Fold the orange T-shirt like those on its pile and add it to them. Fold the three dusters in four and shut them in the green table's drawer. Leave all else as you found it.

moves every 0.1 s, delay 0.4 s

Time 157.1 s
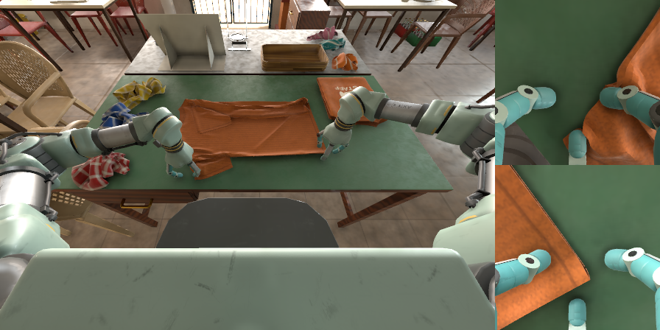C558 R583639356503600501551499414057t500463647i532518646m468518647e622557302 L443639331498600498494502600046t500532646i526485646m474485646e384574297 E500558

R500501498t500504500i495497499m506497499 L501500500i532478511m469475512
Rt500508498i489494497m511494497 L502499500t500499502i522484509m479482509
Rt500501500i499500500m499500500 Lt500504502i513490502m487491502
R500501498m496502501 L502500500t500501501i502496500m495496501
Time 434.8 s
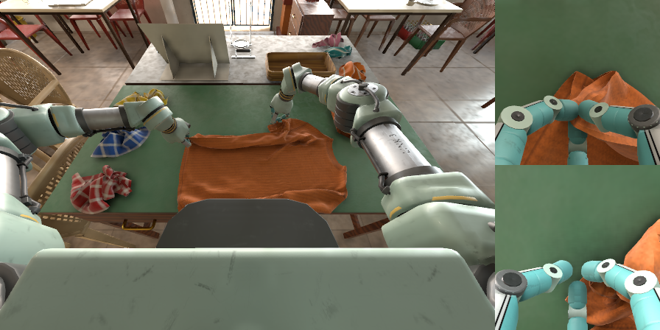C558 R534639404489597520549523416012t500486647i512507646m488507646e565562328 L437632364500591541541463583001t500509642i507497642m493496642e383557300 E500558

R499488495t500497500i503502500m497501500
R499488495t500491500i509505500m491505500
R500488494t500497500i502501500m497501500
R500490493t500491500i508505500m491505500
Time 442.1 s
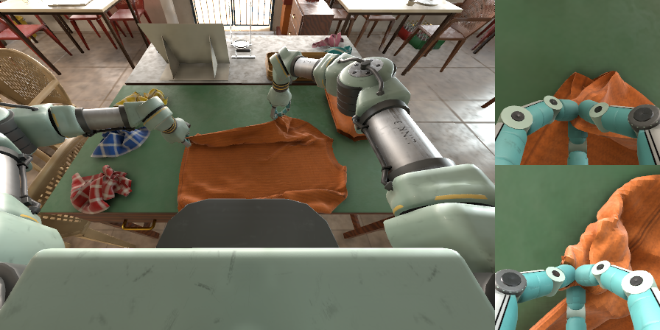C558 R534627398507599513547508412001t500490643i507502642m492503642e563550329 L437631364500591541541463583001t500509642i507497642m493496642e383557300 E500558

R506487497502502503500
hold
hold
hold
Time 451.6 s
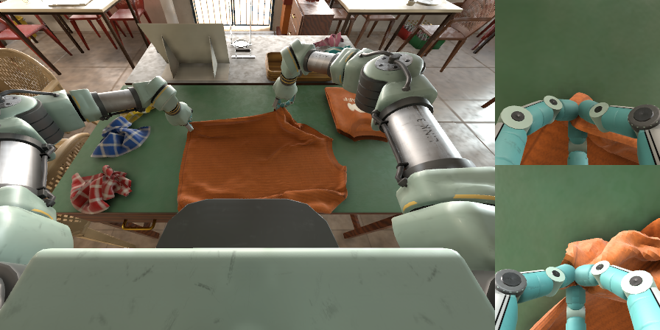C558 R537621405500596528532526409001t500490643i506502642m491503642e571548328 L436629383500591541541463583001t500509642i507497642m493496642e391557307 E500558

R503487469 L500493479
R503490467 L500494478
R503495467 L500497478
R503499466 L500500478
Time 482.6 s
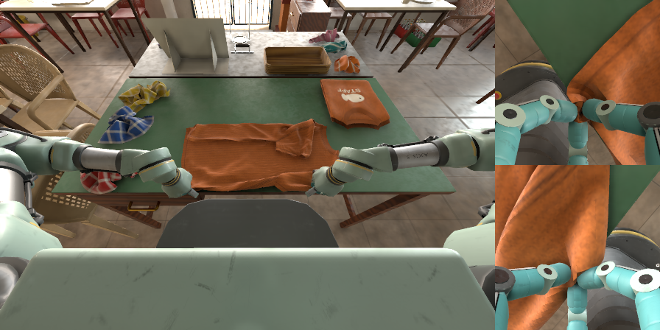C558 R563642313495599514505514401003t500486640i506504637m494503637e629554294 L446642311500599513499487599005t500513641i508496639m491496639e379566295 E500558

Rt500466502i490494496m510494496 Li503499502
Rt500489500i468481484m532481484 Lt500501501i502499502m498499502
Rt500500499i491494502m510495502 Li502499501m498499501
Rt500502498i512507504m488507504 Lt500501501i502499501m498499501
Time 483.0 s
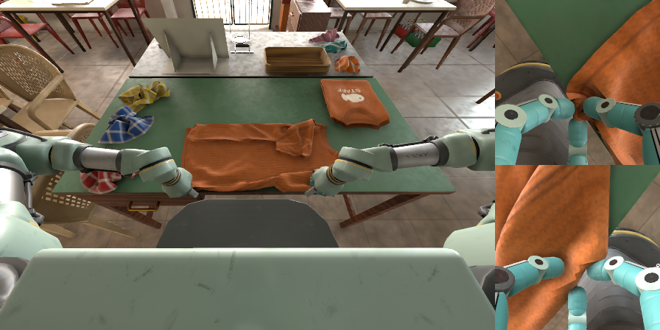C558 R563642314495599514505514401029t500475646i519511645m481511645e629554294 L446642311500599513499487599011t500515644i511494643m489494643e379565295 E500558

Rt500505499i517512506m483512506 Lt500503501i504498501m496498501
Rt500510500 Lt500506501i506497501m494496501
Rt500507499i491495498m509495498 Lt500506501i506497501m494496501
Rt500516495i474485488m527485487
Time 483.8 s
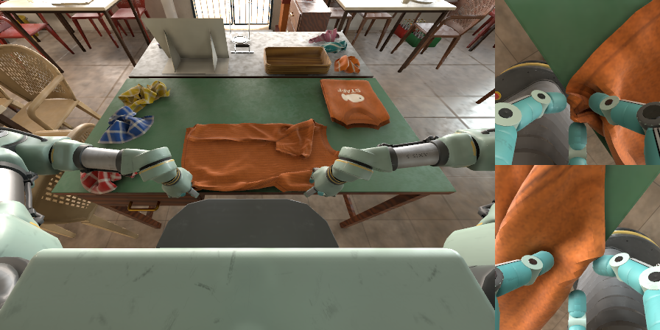C558 R563642314495599514505514401036t500468647i520512646m480511646e629554294 L446642311500599513499487599027t500522647i519490646m481489646e379565295 E500558

Rt500507498i488493496m513493496 Lt500487495i485509493m515509493
R499499499t500502501i502501501m498501501 Lt500492497i490506495m510506496
Rt500506499i495497498m504498498 Li495503498m505503498
Rt500512496i489493494m510494494 Lt500499501i499500501m500500501
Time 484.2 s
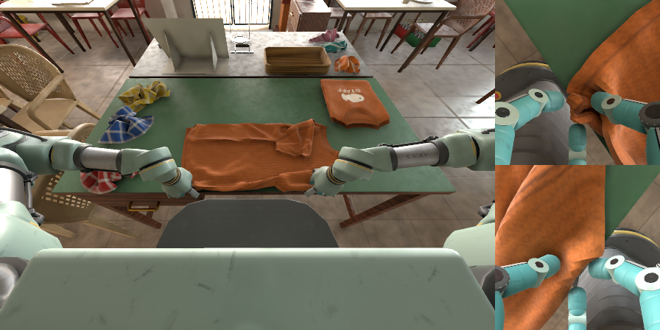C558 R563642314495599514505514401031t500473646i519511646m481511646e629554294 L446642311500599513499487599028t500522647i519489647m481489646e379565295 E500558

Rt500514494i483490491m517490491 L499499500t500500501i501499501m499499501
R500499499t500518491i479488486m521487486 Lt500496499i496502499m504502499
Rt500512495i487492492m513492492 Lt500494498i494504497m506504497
Rt500507498i491495496m508495496 Lt500496499i496502499m504502499
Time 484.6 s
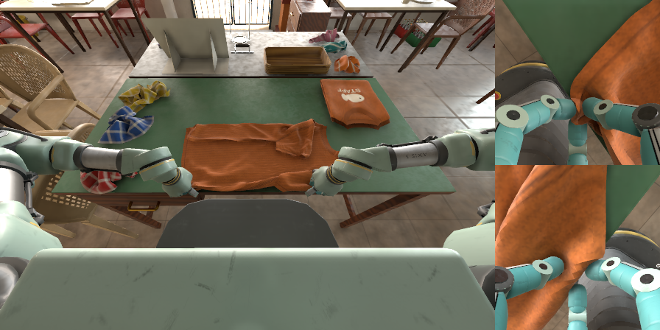C558 R563642314495599514505514401023t500477646i515509645m485509645e629554294 L446642311500599513499487599007t500514644i509495643m490495643e379565295 E500558

Rt500508497i490495495m509495495 Lt500496498i496502498m504502498
Rt500512494i486492491m513492491 L500500499t500492496i491505495m509505495
R500499500t500514493i484491489m516491489 Lt500490495i488507493m512507493
Rt500520488i477487481m522487482 Lt500483490i480512485m521512485
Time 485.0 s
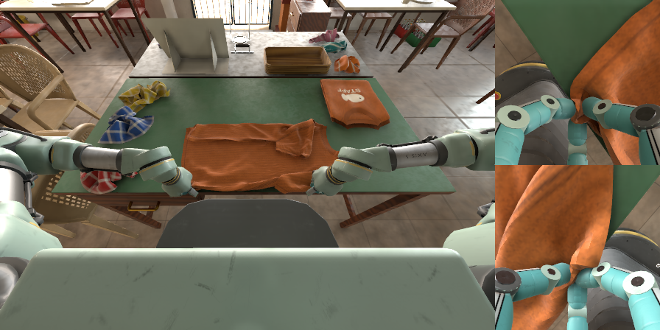C558 R563642314495599514505514401001t500487643i505503642m495503641e629554294 L446642312500599513499487599006t500513645i509495644m490495643e379565295 E500558

L500499500t500480488i476514481m525514481
Lm524513482
Rt500523486i474485477m525485478 Lt500477485i472516476m528515477
R500500499t500523485i473485476m526485477 Lt500476483i471517474m529516474
Rt500524485m526484476 Lt500476483
Lm530516474
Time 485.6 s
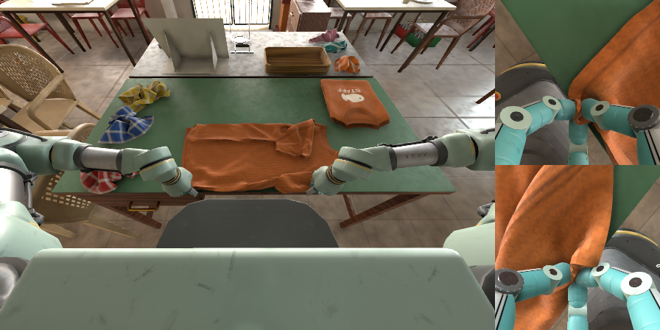C558 R563642314495599514505514401001t500487644i505503642m495503642e629554294 L446643312500599513499487599003t500511644i508495643m491496643e379566295 E500558

hold
Ri473484475
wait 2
R500494499 L500496499
R500488499 L499493499
R501480500 L498488500
R501474500t500524484 L498485500
R501469501 L497483501
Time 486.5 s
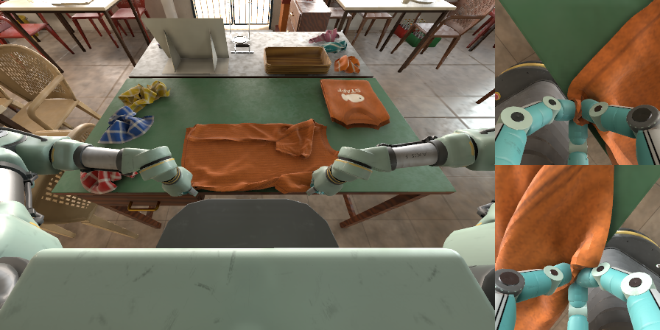C558 R563642314495599514505514401000t500488644i505503642m495503642e629554294 L446642312500599513499487599003t500510644i507495643m491496643e379565295 E500558

R501468501498500500500e502478498 L497482502499500500500e499493499
R501468502497500499500 L497483504497500500500e499488501
R501468505495500498500 L497484506495500500500
R500468507494500498500 L496485508495500500500
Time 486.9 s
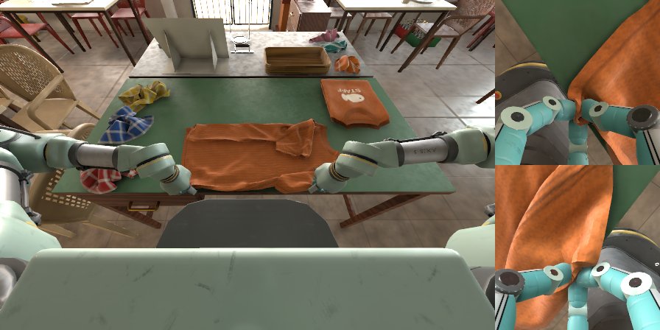C558 R564636314495599514505514401000t500488644i505503642m495503642e630551293 L446639312500599513499487599003t500510644i507495643m491496643e378564295 E500558

R501469509494500498500 L496486509494500500500
R501469510493500498500 L497486511494500500500
R501470511494500497500 L497487512495500500500
R500474510494500498500 L498488511496500500500
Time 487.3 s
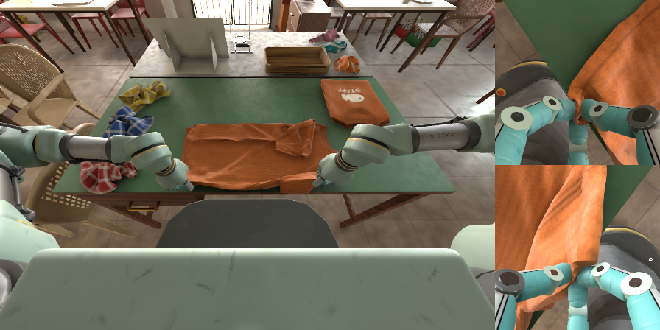C558 R564626316496599511505511401000t500488644i505503642m495503642e630544292 L445634314500600509499491600003t500510644i507495643m491496643e377560295 E500558

R500479508496500498500 L498491509497500500500
R500486505
R500492502499500499500 L499497502499500500500
hold
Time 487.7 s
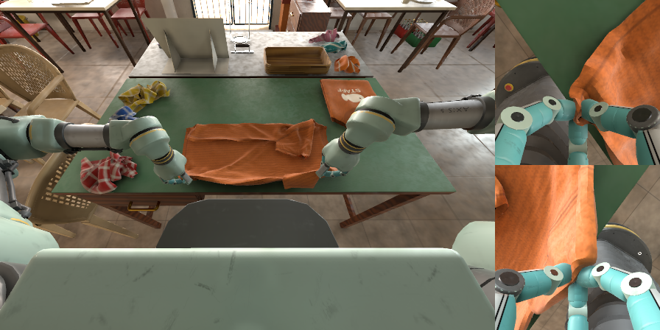C558 R564617319499600503505503400000t500488644i505503642m495503642e629537294 L444630317500600503499497600003t500510644i507495643m491496643e378557295 E500558

hold
hold
hold
hold
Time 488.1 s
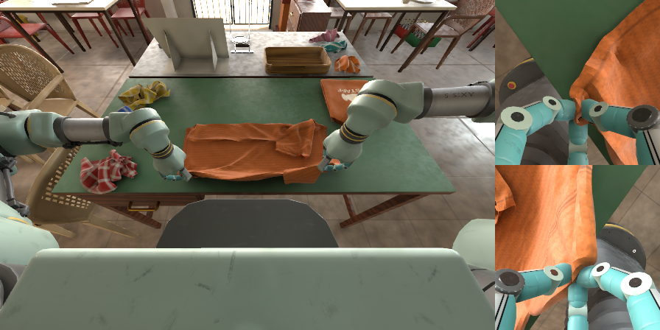C558 R564613321500600501505501400000t500488644i505503642m495503642e627534295 L443628319500600501499499600003t500510644i507495643m491496643e378555296 E500558

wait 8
R500497504 L499497503
R501494510 L497495508
R501492519 L495493514
R502491525 L494493518
R502492529 L494494520
R502493531e489494511 L494494521
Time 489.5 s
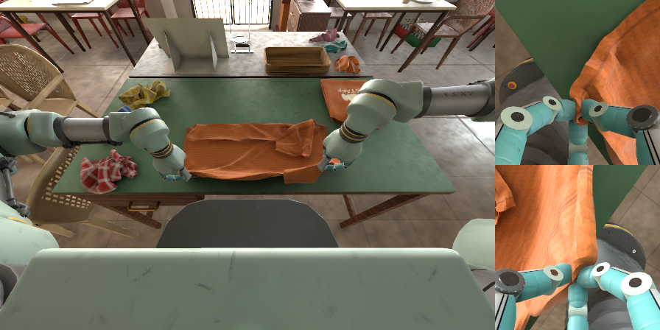C558 R565612321500600500505500400000t500488644i505503642m495503642e627534295 L443628320500600500499500600003t500510644i507495643m491496643e378555296 E500558

R502495531e488495512 L495496520
R502498531e486497514 L496497519
R501501530 L497499518
R501505530 L498501518
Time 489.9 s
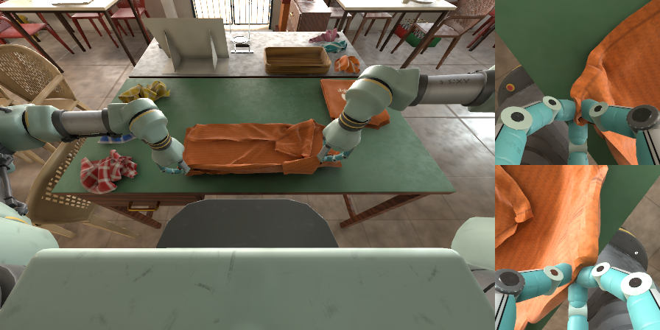C558 R565610329500600500505500400000t500488644i505503642m495503642e625532297 L441626325500600500499500600003t500510644i507495643m491496643e378554296 E500558

R501509530 L499503518
R501512530 L499505517
R500514529 L499506516
R500516527499500500500 L499506515499500500500
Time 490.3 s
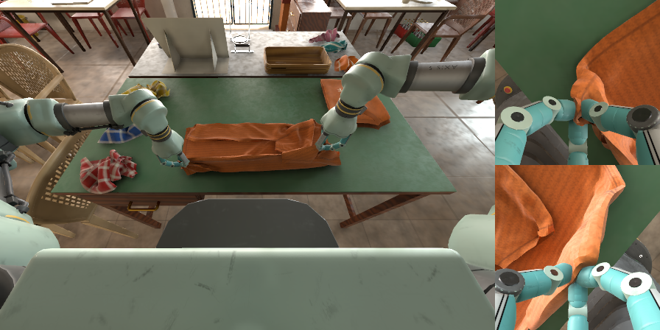C558 R566610340500600500505500400000t500488644i505503642m495503642e621531300 L440626332500600500499500600003t500510644i507495643m491495643e379553297 E500558

R499517525496499500500 L500507514495501500500
R499519523493499501500 L500507514491503500500
R499521522490498501500 L500509514488504500500
R499523521489498500500 L500510513487504499500
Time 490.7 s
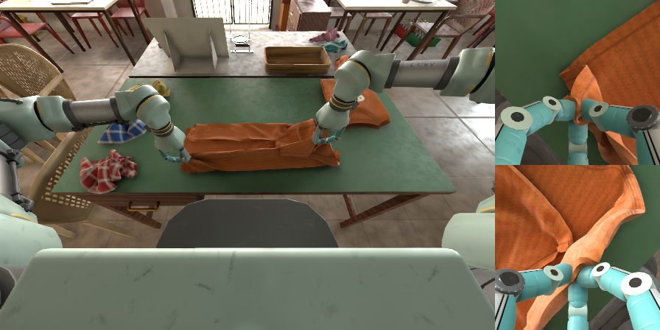C558 R566614350500600500505500400000t500488644i505503642m495503642e617533305 L439628338500600500499500600003t500510644i507495643m491495643e381553299 E500558

R499525520489497500500 L500511512487504499500
R499526518489497500500 L500511511487504499500
R499524513490498500500 L501509509489504499500
R499519509493498500500m527484476 L501507506491503500500
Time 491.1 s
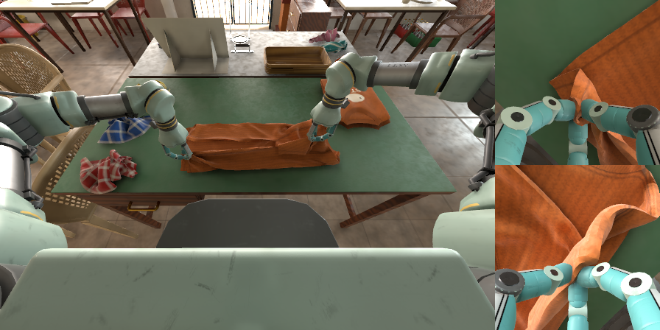C558 R565621358500600491506491401000t500488644i505503642m495503642e610537311 L439631342500600490502510600003t500510644i507495643m491495643e386554304 E500558

R499511505496499500500 L501504503
R499505501
Rm527484475
L500499499
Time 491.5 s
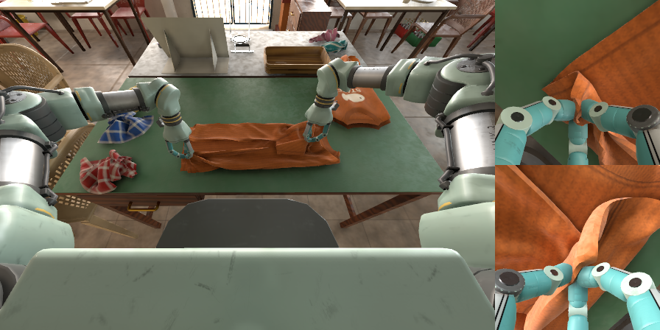C558 R565629363500598479509479403000t500488644i505503642m495504642e600544318 L439634346501597476506524597003t500510644i507495643m491495643e392556309 E500558

R500499499
hold
R500500498 L499500498
R500503495 L499502497
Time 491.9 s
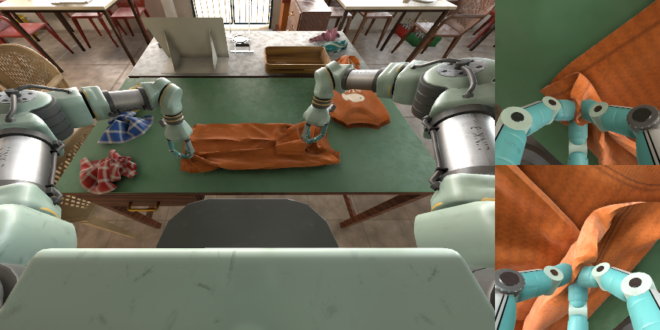C558 R565632364500597476510476403000t500488644i505503642m495504642e596547320 L439635346500596473507527596003t500510644i507495643m491495643e395556311 E500558

R500506492 L499504496
R500508491 L499505495
R500509490 L499505495
R500509491 L499504495
R500507492 L499503495
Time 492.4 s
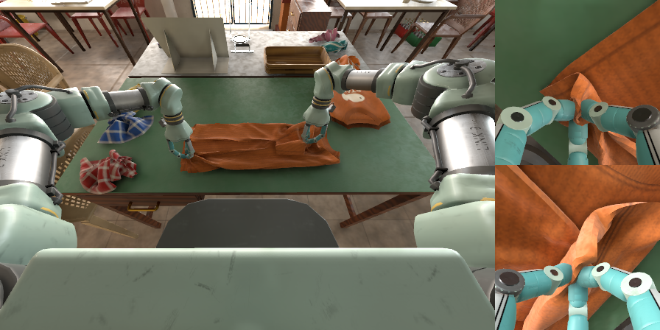C558 R565632364501597476510476403000t500488644i505503642m495504642e596547320 L439636346500596473507527596003t500510644i507495643m491495643e395557311 E500558

R500504494
hold
hold
L500499499
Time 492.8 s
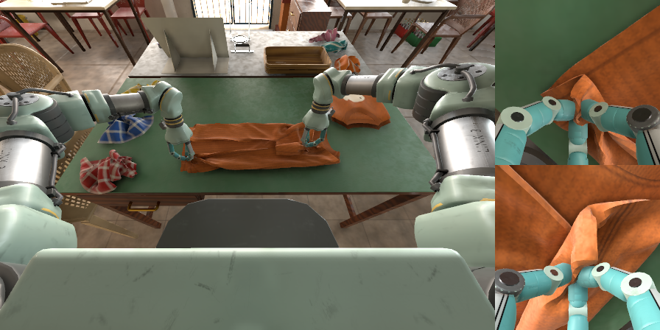C558 R565635361501597476510477403000t500488644i505503642m495504642e598548320 L439638345500596473507527596003t500510644i507495643m491495643e394558310 E500558

hold
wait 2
Lt500477485i472517475m529516476
Lt500478486i473516477m528515477
R500499499t500523485i473484476m526484476 Lt500479486i474516477m527515478
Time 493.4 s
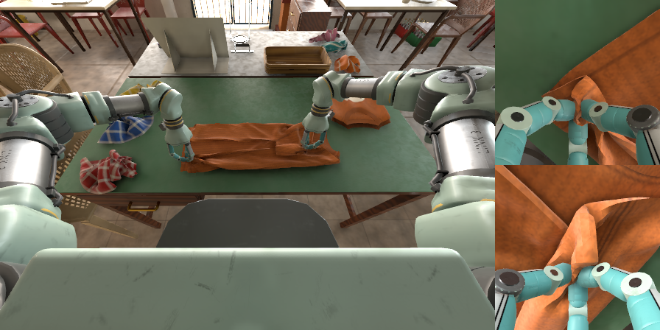C558 R565637360500597476510477403000t500488644i505503642m495503642e599549319 L439638344500596473507527596003t500510644i507495643m491495643e394558310 E500558

Rt500517490i480488484m519488484 Lt500485491i480512485m521511485
R500499500t500504499i497498498m502498498 L500499500t500499499i496503497m505502497
Rt500494503i510505504m490505504 Lt500509503i508496503m493496503
Rt500493503i513507505m487507505 L500499500t500510503i510495504m491494504
Rt500492502i514507504m486507504 Lt500509502i511494503m490494503
Rt500496501i507504502m493504502 Lt500504501i506497502m495497502
Rt500499500i501501500m498501500 Lt500501500i501499500m499499500
Rt500498500i502501500m498501500 Lt500502500i502499500m498499500
R500498500 L500498500
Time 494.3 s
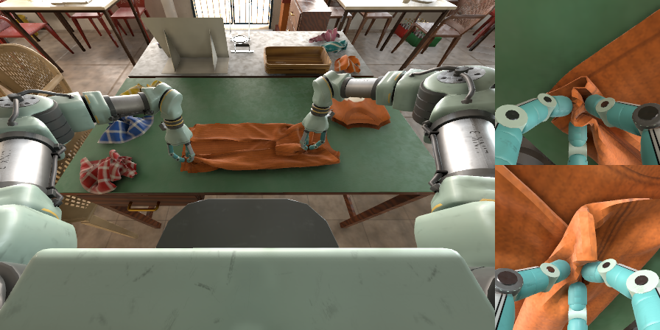C558 R565637360501597476510476403017t500482646i514508646m486508646e598549319 L439639345500596473507527596018t500518646i514492646m485492646e394558310 E500558

Rt500496500i503502500m497502500 Lt500503500i503498500m497498500
R500498501t500495500i504502500m496502500 L500498501t500504500i504498500m496498500
R500499502i503502500m497502500 L500499502
R500498503t500495500i505503500m495503500 L500499503t500506500i505497500m495497500
R500498504t500497500i503502500m497502500 L500499504t500503500i503498500m497498500
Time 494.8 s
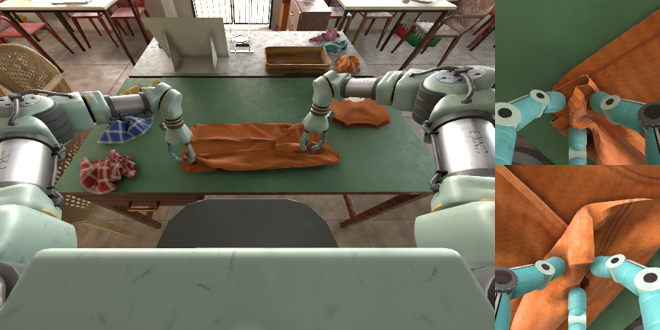C558 R565637361501597476510476403028t500478647i520511647m481511647e598549319 L439639345500596473507527596028t500522647i519489647m481489647e394558310 E500558

R500498505t500494500i506503500m494503500 L499499505t500506500i506496500m494496500
R500498507t500497500i503502500m497502500 L499498507t500503500i503498500m497498500
R500497508501500500500t500494500i505503500m494503500 L499498509501500500500t500506500i506497500m494497500
R500496511503500500500t500497500i503502500m497502500 L499498511503500500500t500503500i503499500m497499500
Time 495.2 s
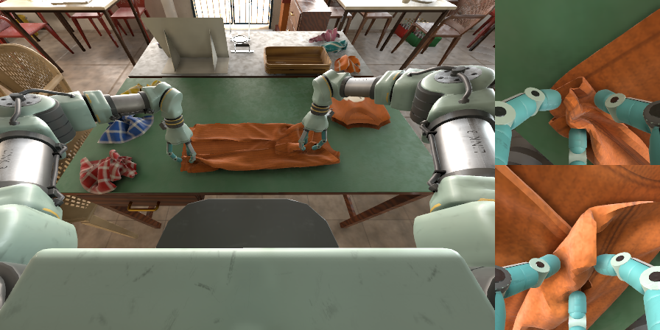C558 R565636362501597476510476403038t500472647i524514647m477513646e597549320 L439639346500596473507527596038t500528647i524487647m477487647e395558311 E500558

R500495517506500500500t500495500i504503500m495503500 L498497515506500500500t500505500i504497500m495497500
R500494522510500500500m497502500 L498495518510500500500m497498500
R500491521511500500500t500496500i503502500m497502500 L497492519511501500500t500504500i503498500m497498500
R499488516511500500500t500497500i503501500m497501500 L496490516511501500500t500503500i503499500m498499500
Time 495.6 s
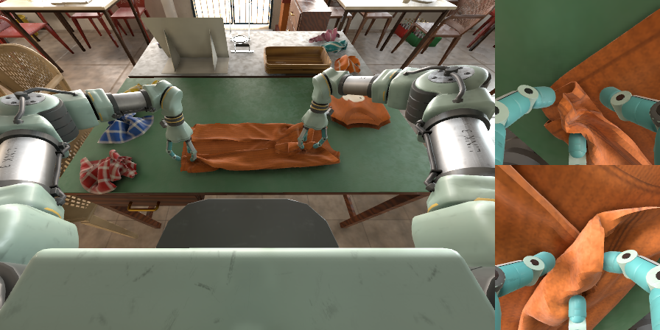C558 R565636364500597477510477403050t500467647i529516647m472516647e596550321 L438638349500596473507527596050t500533647i529484647m471484647e396558312 E500558

R497481509509500500500m498501500 L495484512510502500500m498499500
R494474504507500500500t500498500i502501500m498501500 L494478508508503500500t500502500i502499500m498499500
R489464501505500500500 L493470506507504500500
R485456500505500500500i502501500m498501500 L492463504506504499500t500502500i502499500m498499500
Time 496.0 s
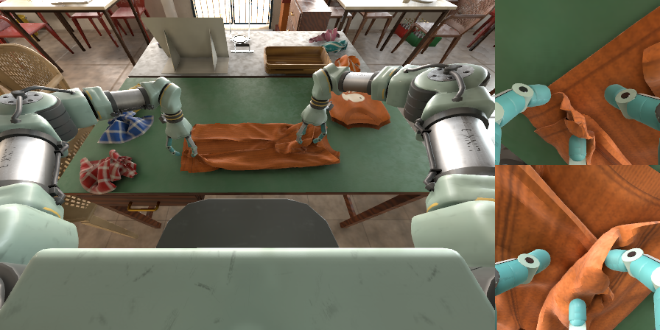C558 R564634371500599486510486401058t500462647i532519647m468519647e595549321 L437637355500598483508517598058t500537647i532481647m468481647e396558311 E500558

R481447499505500500500t500499500m499501500 L491455503506504499500m499499500
R479442499505500500500m499501500 L490450502506504499500m499499500
R481445498 L491452501506503500500
R484454498503500500500 L493460500504502500500
